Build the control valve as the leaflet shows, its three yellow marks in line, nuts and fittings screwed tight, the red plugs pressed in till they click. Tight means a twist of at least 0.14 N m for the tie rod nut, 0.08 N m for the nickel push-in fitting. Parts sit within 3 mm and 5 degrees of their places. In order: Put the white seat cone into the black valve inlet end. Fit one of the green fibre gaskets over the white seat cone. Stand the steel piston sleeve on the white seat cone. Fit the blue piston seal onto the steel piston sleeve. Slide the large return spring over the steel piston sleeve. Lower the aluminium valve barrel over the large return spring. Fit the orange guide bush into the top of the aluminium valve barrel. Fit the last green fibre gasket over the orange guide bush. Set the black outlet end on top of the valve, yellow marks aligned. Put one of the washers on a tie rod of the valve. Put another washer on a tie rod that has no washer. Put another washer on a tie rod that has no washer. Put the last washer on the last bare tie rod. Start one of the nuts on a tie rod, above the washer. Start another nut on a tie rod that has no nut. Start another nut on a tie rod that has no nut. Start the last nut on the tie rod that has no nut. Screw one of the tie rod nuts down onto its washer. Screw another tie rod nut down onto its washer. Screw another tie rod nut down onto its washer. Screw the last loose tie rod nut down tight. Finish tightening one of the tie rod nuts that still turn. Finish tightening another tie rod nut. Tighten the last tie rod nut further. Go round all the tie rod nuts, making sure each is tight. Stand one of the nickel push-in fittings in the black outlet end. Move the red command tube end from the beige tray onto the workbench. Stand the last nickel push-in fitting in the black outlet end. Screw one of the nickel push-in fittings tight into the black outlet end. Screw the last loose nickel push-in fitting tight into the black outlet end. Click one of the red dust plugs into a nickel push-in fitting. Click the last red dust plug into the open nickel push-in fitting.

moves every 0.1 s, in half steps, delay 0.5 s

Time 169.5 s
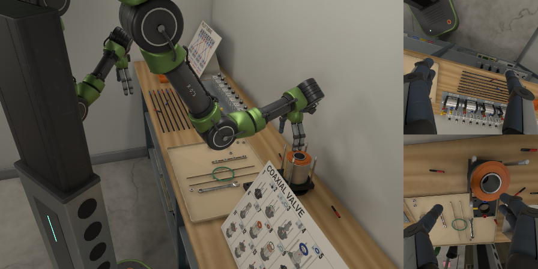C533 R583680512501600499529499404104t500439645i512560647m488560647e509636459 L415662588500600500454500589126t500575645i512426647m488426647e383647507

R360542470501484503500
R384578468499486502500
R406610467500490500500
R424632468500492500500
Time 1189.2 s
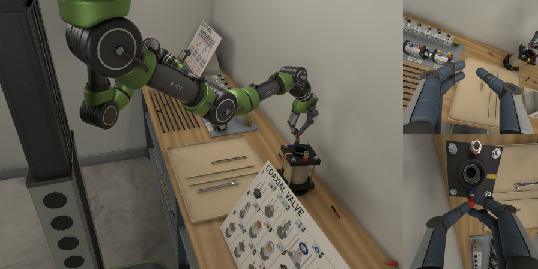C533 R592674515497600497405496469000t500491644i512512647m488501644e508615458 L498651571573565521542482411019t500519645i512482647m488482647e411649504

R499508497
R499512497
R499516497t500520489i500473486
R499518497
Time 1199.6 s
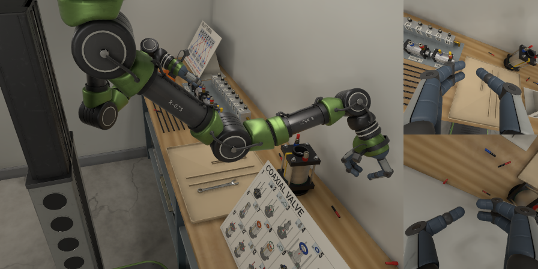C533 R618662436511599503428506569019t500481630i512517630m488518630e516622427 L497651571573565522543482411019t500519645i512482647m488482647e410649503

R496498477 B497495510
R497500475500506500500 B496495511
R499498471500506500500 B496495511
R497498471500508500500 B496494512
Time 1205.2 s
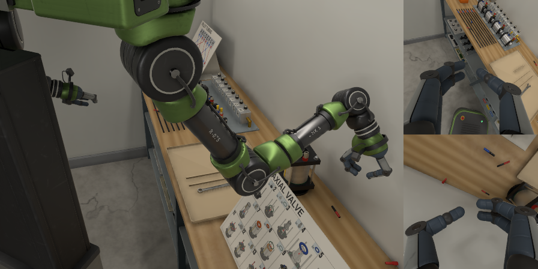C533 R618662437510599503428505569019t500481630i512517630m488518630e526636411 L395651529532565569595482473019t500519645i512482647m488482647e387649419

R499498446500512500500 L498500499 B493490522
R496498449500512500500 B494490521
R495498450500512500500 B494490521
R496498451500510500500 B494491520
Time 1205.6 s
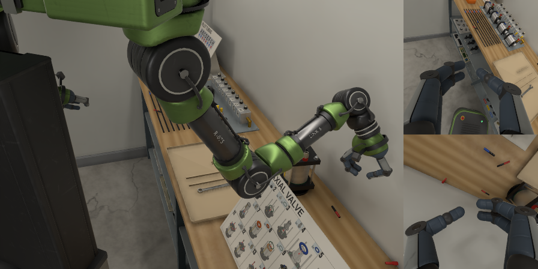C533 R618662437510599503428505569019t500481630i512517630m488518630e527637410 L389651522527565571596482479019t500519645i512482647m488482647e389649412

R497498451500510500500 B494491520
R498496451500510498500 B494491519
R497498454500510498500 B494491518
R496498456500510500500 B494492517
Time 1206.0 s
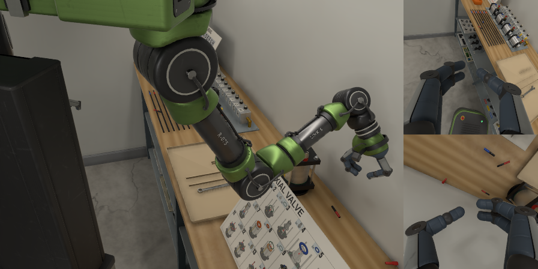C533 R618662437510599503428505569019t500481630i512517630m488518630e528638409 L383651515523565573597482486019t500519645i512482647m488482647e390649405

R497498458500510500500 B494492517
R496498460500510500500 B495492517
R496498460498508500500 B495492516
R497498462500508500500 B496493515
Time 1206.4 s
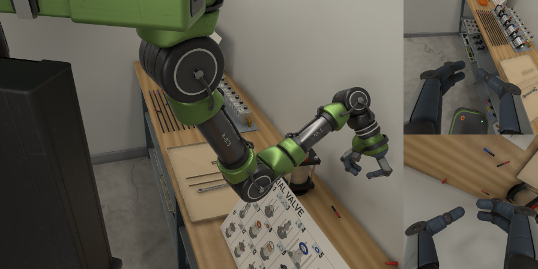C533 R618662437510599503428505569019t500481630i512517630m488518630e529640409 L379651509518565574598482491019t500519645i512482647m488482647e392649400

R498498464500508500500 B496494514
R498498466500508500500 B496494514
R497498466500508500500 B495494513
R497498468500506500500 B496494512
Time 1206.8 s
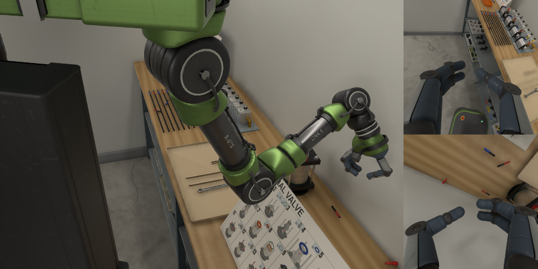C533 R618662436511599503428505569019t500481630i512517630m488518630e529640408 L375651503515565575598482496019t500519645i512482647m488482647e394649394

R497498468500506500500 B497495511
R498498472500506500500 B497495511
R498498476500506500500 B497495510
R497498476500506500500 B497495509
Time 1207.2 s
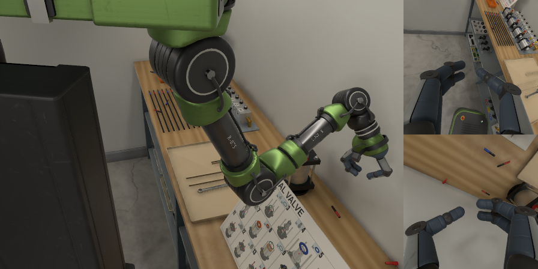C533 R618662437510599503428505569019t500481630i512517630m488518630e530641408 L373651498511565575598482500019t500519645i512482647m488482647e396649391

R497498478 B497496508
R497498478500504500500 B497497508
R497498480500504500500 B498497507
R497498482 B498497506
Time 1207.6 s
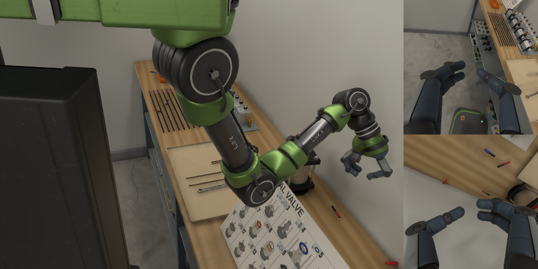C533 R618662436510599503428505569019t500481630i512517630m488518630e530642407 L371651494509565576598482504019t500519645i512482647m488482647e397649387

R498498486 B499498505
R498498488500502500500 B499499504
R498498490 B499499503
R496498492500502500500
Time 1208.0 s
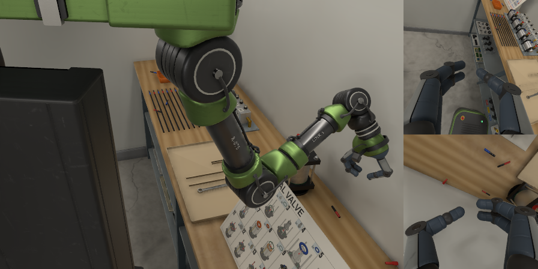C533 R618662436510599503428505569019t500481630i512517630m488518630e531642407 L369651491507565576598482506019t500519645i512482647m488482647e399649385

R498498492 B499499501
hold
hold
hold
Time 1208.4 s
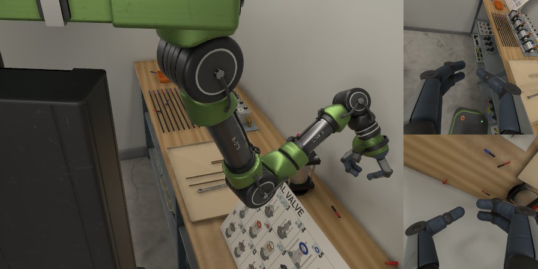C533 R618662436510599503428505569019t500481630i512517630m488518630e531642407 L368651489506565576598482508019t500519645i512482647m488482647e399649384

hold
hold
hold
hold
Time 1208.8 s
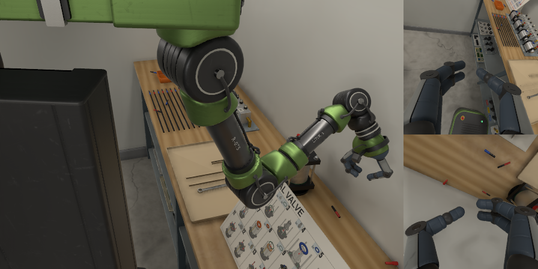C533 R617662435510599503428505570019t500481630i512517630m488518630e531643407 L368651488506565576598482508019t500519645i512482647m488482647e400649383

hold
R498506498e500508500 L498508498e500508500
R498522498e500524500 L498522498e500524500
R498540498e500540500 L498542498e500540500
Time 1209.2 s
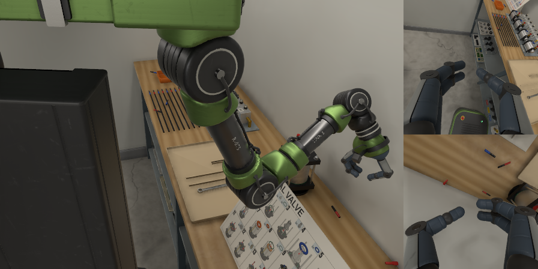C533 R618662435510599503428505570019t500481630i512517630m488518630e531643407 L368651488506565576598482508019t500519645i512482647m488482647e400649383

R498554498e498552500 L498556498e500552498
R498558498e498558500 L498560498e500556498
R498552498e502558500 L498554498e498558502
R498536498e502542502 L498536498e498544502
hold
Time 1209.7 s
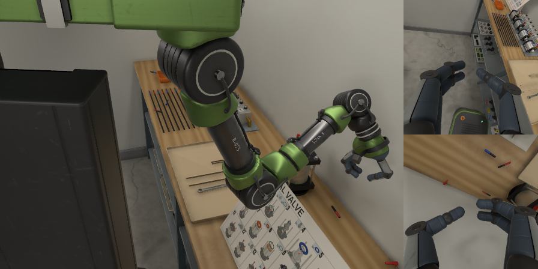C533 R618662435510599503428505570019t500481630i512517630m488518630e531643407 L368651488506565576598482508019t500519645i512482647m488482647e400650383

hold
hold
hold
E496499
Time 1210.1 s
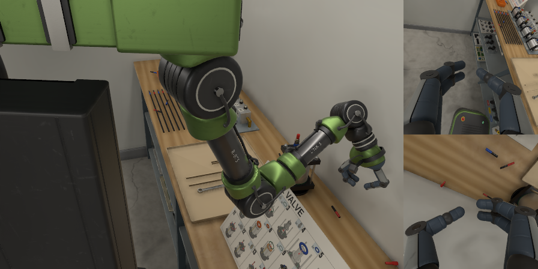C533 R618672435510599503428505570019t500481630i512517630m488518630e531652407 L368661488506565576598482508019t500519645i512482647m488482647e400658383

E479497
E449492
E414487
E384483
E364480
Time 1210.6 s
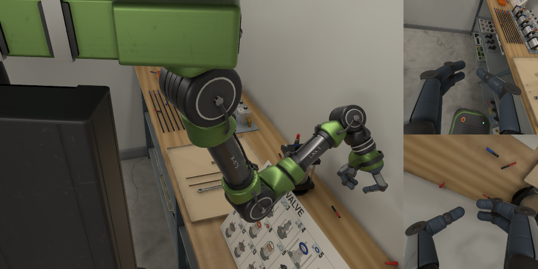C533 R618674435510599503428505570019t500481630i512517630m488518630e531655407 L368663488506565576598482508019t500519645i512482647m488482647e399661383

E357479
E365480
E387484
E420489
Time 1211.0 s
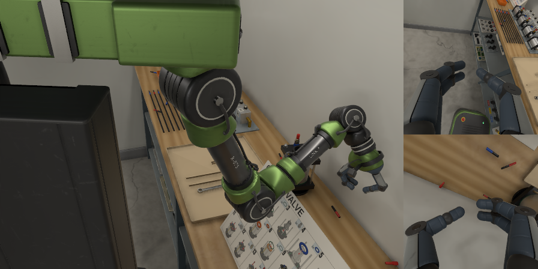C533 R618674435510599503428505570019t500481630i512517630m488518630e531655407 L368663488506565576598482508019t500519645i512482647m488482647e400661383

hold
hold
hold
hold
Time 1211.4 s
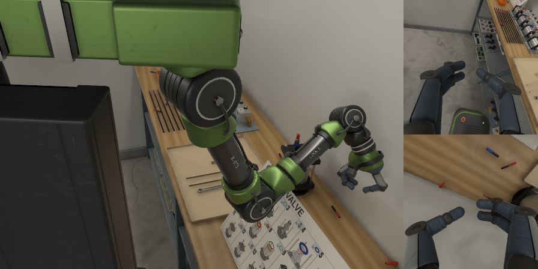C533 R618674435510599503428505570019t500481630i512517630m488518630e531655407 L368663488506565576598482508019t500519645i512482647m488482647e400661383

hold
hold
hold
R506500490500504500500
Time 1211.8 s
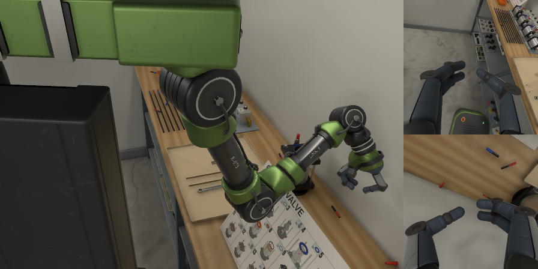C533 R618674435510599503428505570019t500481630i512517630m488518630e531655407 L368663488506565576598482508019t500519645i512482647m488482647e400661383

R517504480502510501500
R539510463502520501500
R557518448503528502500
R571522435503534502500
R578524428503538502500
R582526425503540502500
R579530426502540501500
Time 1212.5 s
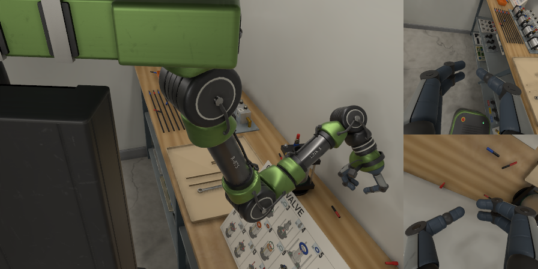C533 R619674434510599503429505571019t500481630i512517630m488518630e532655407 L368663488506565576598482508019t500519645i512482647m488482647e400661383

R569542434502534501500
R555556447502526501500
R537574462500516500500
R521588473501510498500
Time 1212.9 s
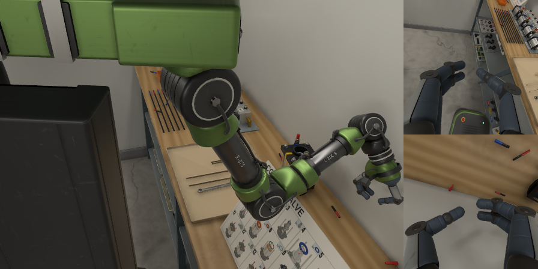C533 R627677427509600503440503580019t500481630i512518630m488518630e539652406 L368663488506565576598482508019t500519645i512482647m488482647e399661383

R513600482
R508604486501502498500
R504602489
R503594490
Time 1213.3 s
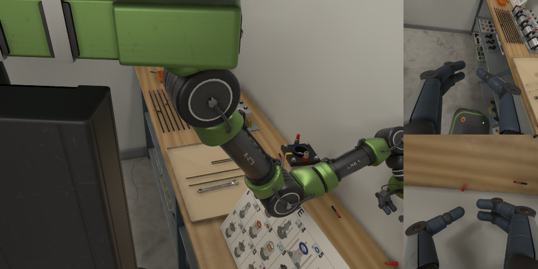C533 R639683417508600502457501590019t500481630i512518630m488518630e548647404 L368663488506565576598482508019t500519645i512482647m488482647e399661383

R501582494
R500566496
R499548497
R498532499
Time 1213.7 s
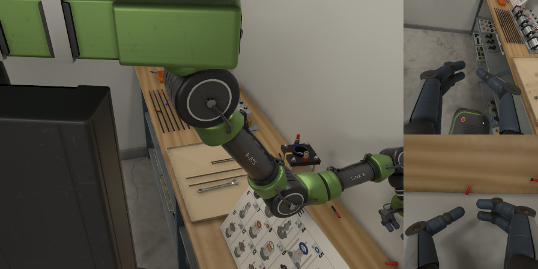C533 R643699413508600502462501593019t500481630i512518630m488518630e549646403 L368663488506565576598482508019t500519645i512482647m488482647e399661383

R497518498
hold
hold
hold
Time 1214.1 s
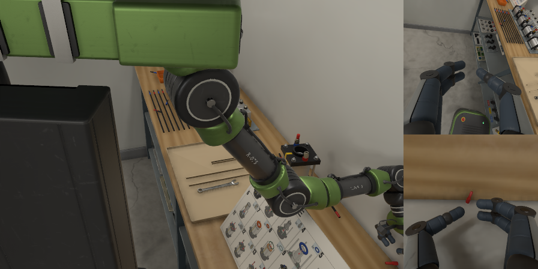C533 R644712412508600502462501593019t500481630i512518630m488518630e551645403 L368663488506565576598482508019t500519645i512482647m488482647e399661383

hold
hold
hold
hold
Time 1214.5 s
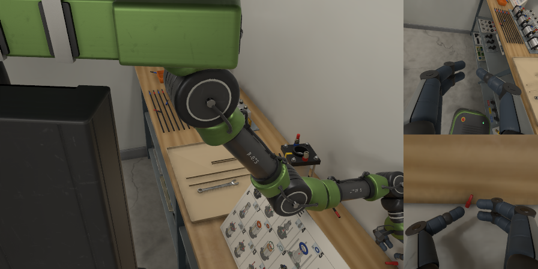C533 R644717412508600502462501593019t500481630i512518630m488518630e551645403 L368663488506565576598482508019t500519645i512482647m488482647e399661383

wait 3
R498502499
R500508500
R503522499
R503532499
R503542499
R501544498
R501542498
R501538498
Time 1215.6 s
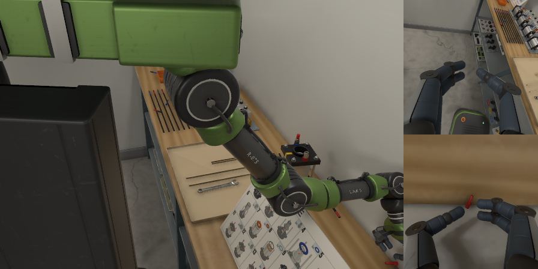C533 R644718412508600502462501593019t500481630i512518630m488518630e551645403 L368663488506565576598482508019t500519645i512482647m488482647e399661383

R498530499
R498522499
R497514498
R498508499
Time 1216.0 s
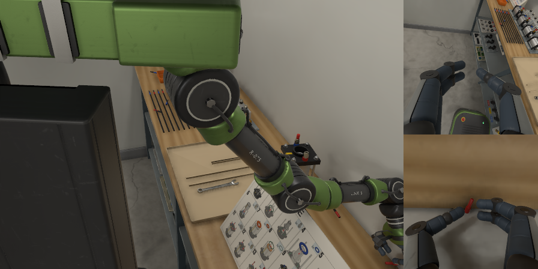C533 R645723412508600502462501593019t500481630i512518630m488518630e554643404 L368663488506565576598482508019t500519645i512482647m488482647e399661383

R498502499
hold
hold
hold
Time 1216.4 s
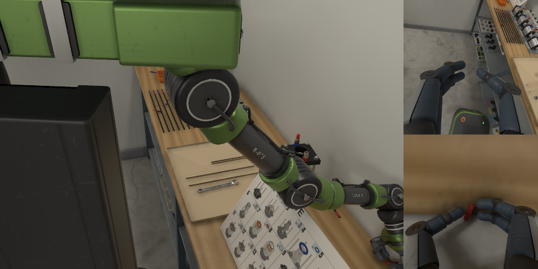C533 R645729412508600502462501593019t500481630i512518630m488518630e557640405 L368663488506565576598482508019t500519645i512482647m488482647e399661383

hold
hold
hold
hold
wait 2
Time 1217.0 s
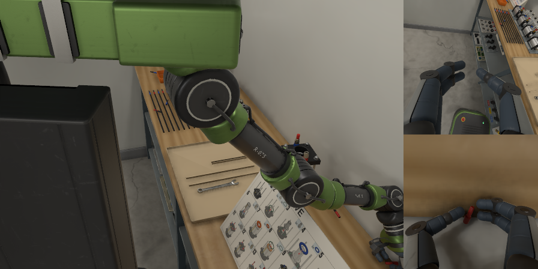C533 R645730412508600502462501593019t500481630i512518630m488518630e558639405 L368663488506565576598482508019t500519645i512482647m488482647e399661383

hold
R498500499
hold
R498498499
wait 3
R498500496
hold
hold
R498500499
hold
Rt500499500
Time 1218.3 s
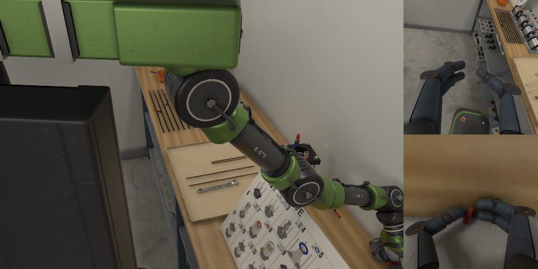C533 R645731412508600502462501593019t500481629i512518630m488518630e558639405 L368663488506565576598482508019t500519645i512482647m488482647e399661383

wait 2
Rt500504500i500495500m500496500
hold
Rm500496500
Rt500504500i500495500m500496500
Rt500504500i500495500m500496500
Rt500504500i500495500m500496500
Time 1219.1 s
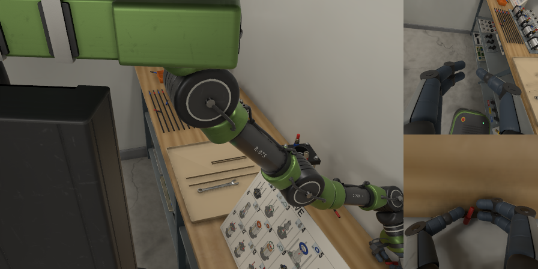C533 R645731412508600502462501593020t500481629i512518630m488518630e558639405 L368663488506565576598482508019t500519645i512482647m488482647e399661383

R497500498t500504500i500495500m500496500
Rt500504501i500495500m500496500
Rt500504501m500496500
Rt500504501m500495500
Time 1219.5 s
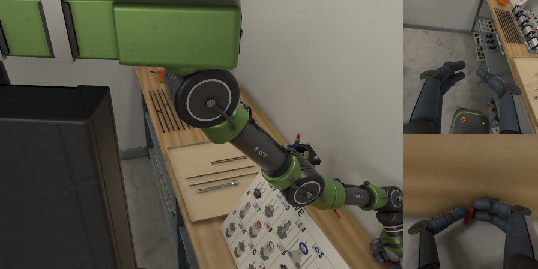C533 R645731412508600502462501593011t500485629i512512630m488513630e558639405 L368663488506565576598482508019t500519645i512482647m488482647e399661383

Rt500500499i500500499m500499499
Rt500501498i500499499m500498498
R498500499m500498497
Rt500502499i500498499m500497498
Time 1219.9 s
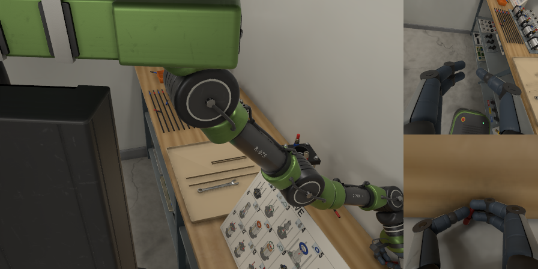C533 R645731412508600502462501593002t500490629i512507630m488509630e558639405 L368663488506565576598482508019t500519645i512482647m488482647e399661383

hold
hold
Ri500499500
R498500499m500496498
